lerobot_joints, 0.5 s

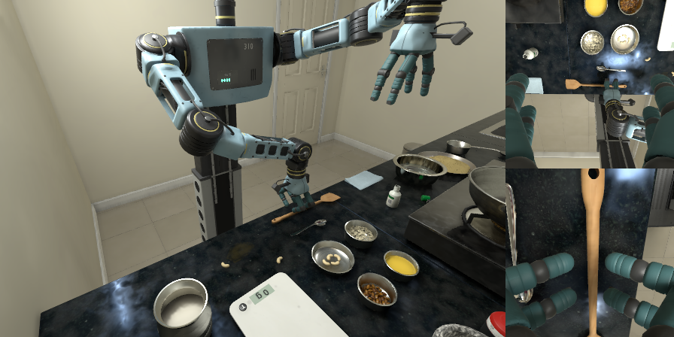R joints 56 1 -101 78 54 -74 -92, 358 71 23, 6 -1 -100, -100 3 -6, 24, tips 19 -20 109, 19 20 109, -19 20 109, -19 -20 109. L joints 105 25 -84 64 -83 107 -49, 563 162 442, 0 0 -100, 0 -100 0, 112, tips 19 66 131, 19 -66 131, -19 -66 131, -19 66 131. Torso joints 925. Camera 862 -426 567, -73 48 -48, 55 84 -1
{"right_j1.pos": 55.5, "right_j2.pos": 0.9, "right_j3.pos": -100.8, "right_j4.pos": 77.7, "right_j5.pos": 53.7, "right_j6.pos": -73.8, "right_j7.pos": -92.2, "right_grip.pos": 21, "right_thumb_x.pos": 18.6, "right_thumb_y.pos": -20.1, "right_thumb_z.pos": 109.0, "right_index_x.pos": 18.6, "right_index_y.pos": 20.1, "right_index_z.pos": 108.7, "right_middle_x.pos": -18.6, "right_middle_y.pos": 20.1, "right_middle_z.pos": 108.7, "right_ring_x.pos": -18.6, "right_ring_y.pos": -20.1, "right_ring_z.pos": 108.7, "left_j1.pos": 104.7, "left_j2.pos": 25.3, "left_j3.pos": -83.6, "left_j4.pos": 64.1, "left_j5.pos": -83.3, "left_j6.pos": 107.1, "left_j7.pos": -49.4, "left_grip.pos": 100, "left_thumb_x.pos": 18.6, "left_thumb_y.pos": 66.1, "left_thumb_z.pos": 131.0, "left_index_x.pos": 18.6, "left_index_y.pos": -66.1, "left_index_z.pos": 131.0, "left_middle_x.pos": -18.6, "left_middle_y.pos": -66.1, "left_middle_z.pos": 131.0, "left_ring_x.pos": -18.6, "left_ring_y.pos": 66.2, "left_ring_z.pos": 131.0, "t1.pos": 925.2}

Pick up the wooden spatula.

{"right_j1.pos": 54.3, "right_j2.pos": -2.5, "right_j3.pos": -101.0, "right_j4.pos": 73.1, "right_j5.pos": 53.2, "right_j6.pos": -72.6, "right_j7.pos": -92.8, "right_grip.pos": 21, "right_thumb_x.pos": 18.6, "right_thumb_y.pos": -20.2, "right_thumb_z.pos": 108.9, "right_index_x.pos": 18.6, "right_index_y.pos": 20.7, "right_index_z.pos": 109.0, "right_middle_x.pos": -18.6, "right_middle_y.pos": 20.7, "right_middle_z.pos": 109.0, "right_ring_x.pos": -18.6, "right_ring_y.pos": -20.7, "right_ring_z.pos": 109.0, "left_j1.pos": 104.7, "left_j2.pos": 25.3, "left_j3.pos": -83.6, "left_j4.pos": 64.1, "left_j5.pos": -83.3, "left_j6.pos": 107.1, "left_j7.pos": -49.5, "left_grip.pos": 100, "left_thumb_x.pos": 18.6, "left_thumb_y.pos": 66.1, "left_thumb_z.pos": 131.0, "left_index_x.pos": 18.6, "left_index_y.pos": -66.1, "left_index_z.pos": 131.0, "left_middle_x.pos": -18.6, "left_middle_y.pos": -66.1, "left_middle_z.pos": 131.0, "left_ring_x.pos": -18.6, "left_ring_y.pos": 66.2, "left_ring_z.pos": 131.0, "t1.pos": 925.2}
